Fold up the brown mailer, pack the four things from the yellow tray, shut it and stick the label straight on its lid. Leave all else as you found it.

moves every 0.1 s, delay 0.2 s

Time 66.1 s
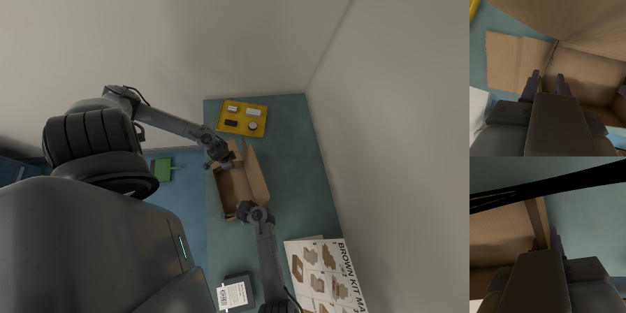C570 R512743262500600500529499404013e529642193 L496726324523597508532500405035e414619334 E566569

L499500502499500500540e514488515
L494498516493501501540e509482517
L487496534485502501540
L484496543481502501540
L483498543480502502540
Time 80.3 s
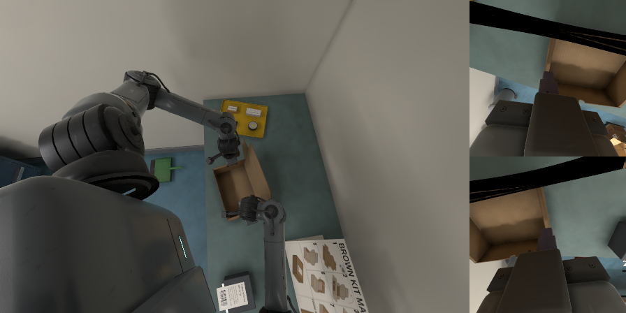C570 R513717262500600501531501405000e526644188 L494717322501600501531500405000e429615344 E566569

L500500500
hold
hold
R499501501 L501500499
hold
hold
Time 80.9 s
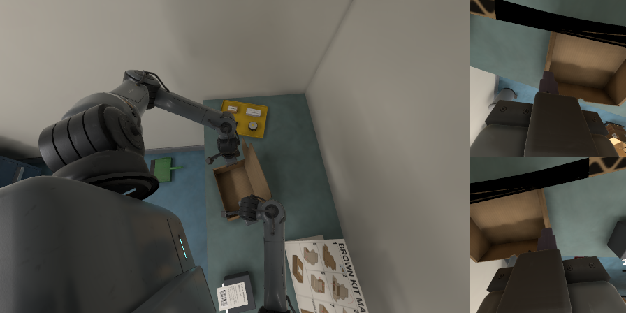C570 R514717262500600500531500405000e526644188 L494717322500600500531500405000e429615344 E566569

hold
R497495492e486507491 L491497512
R494491484e456517479 L482493524
R491492480e438519474 L476491529
R491491474e435514474 L473490534
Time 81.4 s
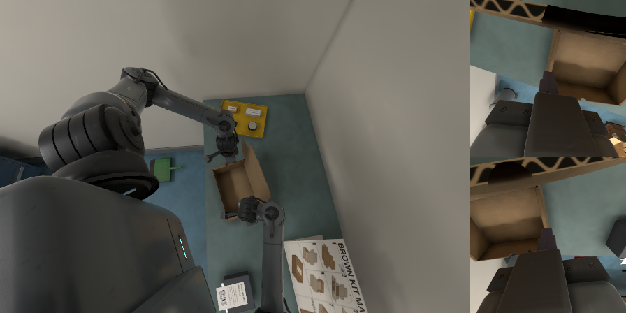C570 R513716260500600501531500405000e523646187 L491716326500600501531500405000e428614345 E566569

R493488470e440508474 L471488539
R491487468e448502473 L469486542
R491487468e458499471 L469487542
R492487468e466497469 L469487541
R492487469e472495468 L468487541
